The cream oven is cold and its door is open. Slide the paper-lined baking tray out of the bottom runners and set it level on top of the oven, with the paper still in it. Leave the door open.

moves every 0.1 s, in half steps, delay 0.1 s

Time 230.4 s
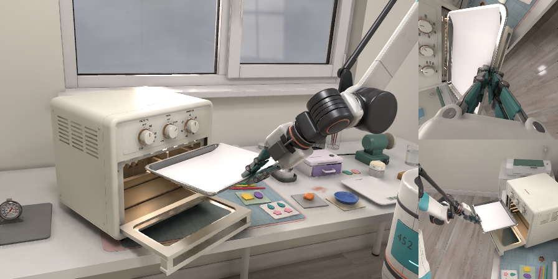C518 R532584462452575545556566450008e637462470

R499390502
R498392504
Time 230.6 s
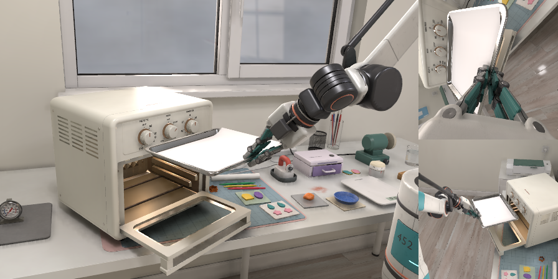C518 R532572462452575545556566450008e646459475

R495398507
R488406512
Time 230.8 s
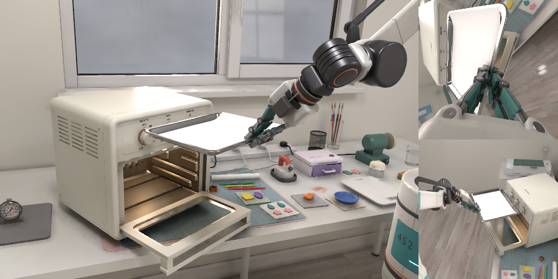C518 R531560463452575545556566450008e654456479

R482424518
R477444523
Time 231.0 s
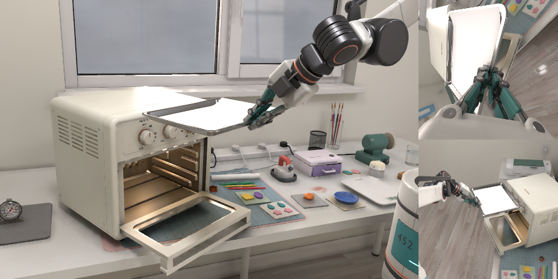C518 R530550464451575545556566450008e659455481

R480464522
R484478517
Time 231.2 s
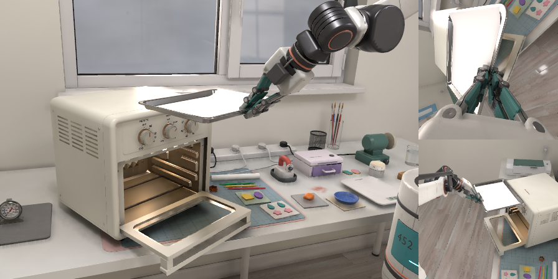C518 R527545466451575545556566450008e660455482

R494486508
hold
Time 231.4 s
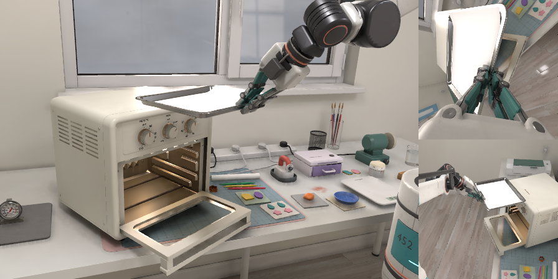C518 R525544468451575545555567450008e660455483

hold
R501498503501500503500
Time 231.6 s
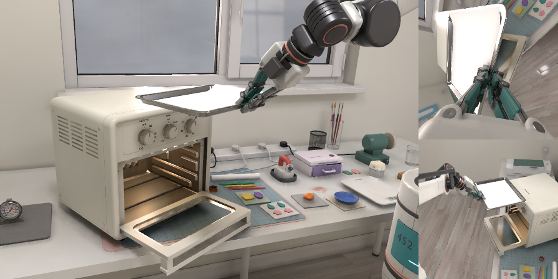C518 R526543468451574545555567450008e660455483

R498496504
R491496511503500503500
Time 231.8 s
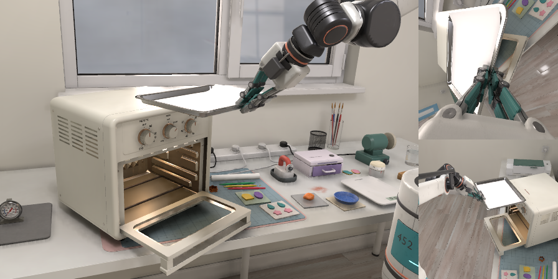C518 R525543468451574545555567450008e660455483

R480496522
R463496537502500505500
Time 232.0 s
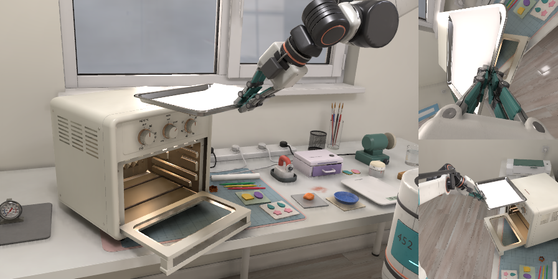C518 R524543469450574546555568451008e660455483

R449494548
R435496562
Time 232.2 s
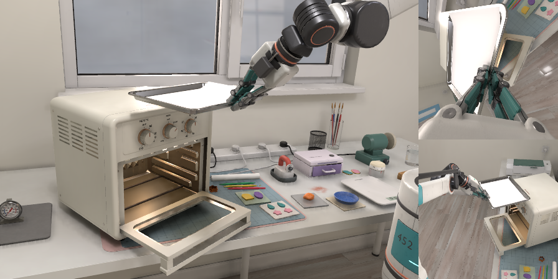C518 R519543474450573546554568451008e657455482

R426498569
R422498572
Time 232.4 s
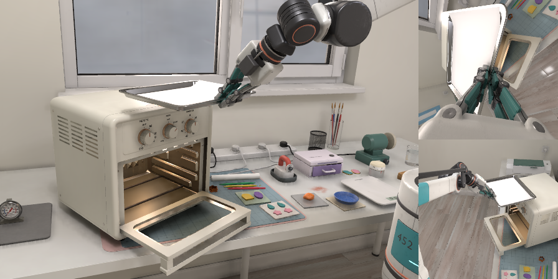C518 R513543479450573546554568451008e653456482

R424498572
R425498571
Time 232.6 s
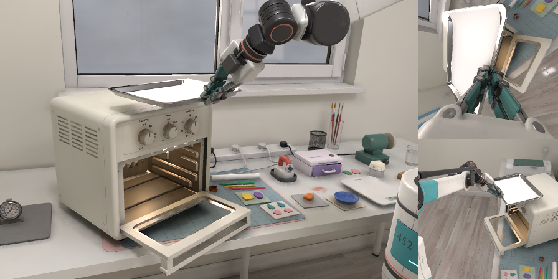C518 R502544489450573546554568451008e647458482

R423498570
R423498570
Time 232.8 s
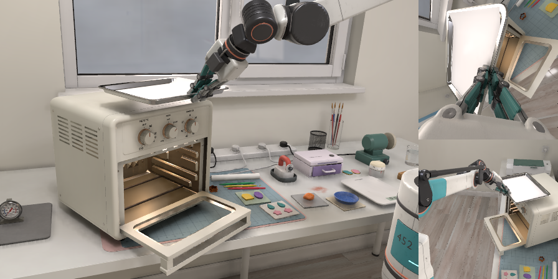C518 R493544497450573546554568451008e640460483

R423498570
R428498568
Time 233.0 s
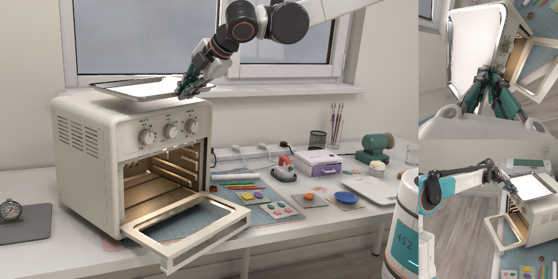C518 R485545505450573546554568451008e633462484

R433500561501500503500
R450512546500500500500
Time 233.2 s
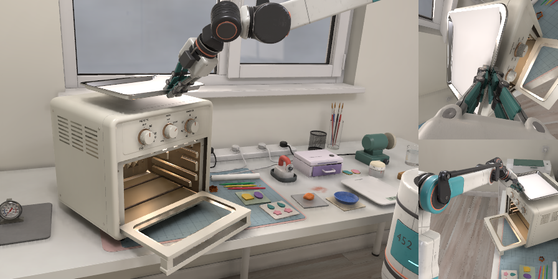C518 R476545512450573546554568451008e626465486

R465522531498500499500
R482522516498500499500
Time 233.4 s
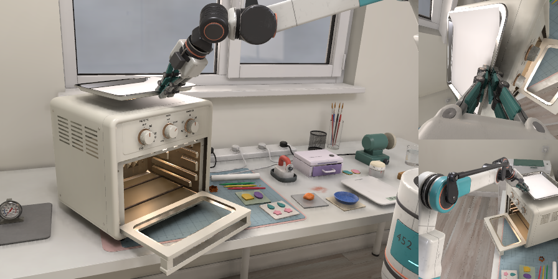C518 R471548517451575545555567450008e620469488

R493518506498500499500
R499508502
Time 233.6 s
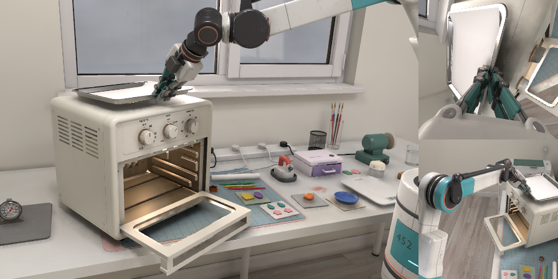C518 R469551518452576544556565449008e617471489

hold
hold
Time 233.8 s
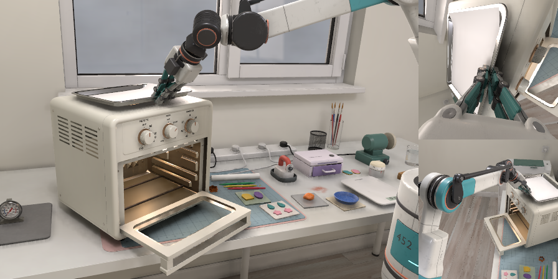C518 R469552519452576544556565449008e616471489

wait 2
R503494499500500500510
R504490500
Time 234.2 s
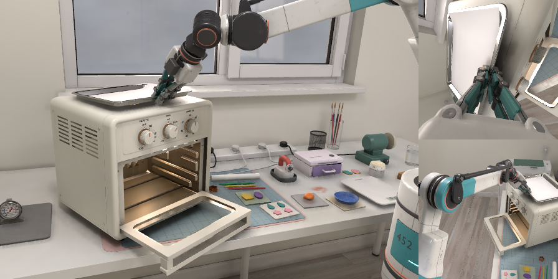C518 R469552519452576544556565449008e616471489

R505490498
R505490498500500500515
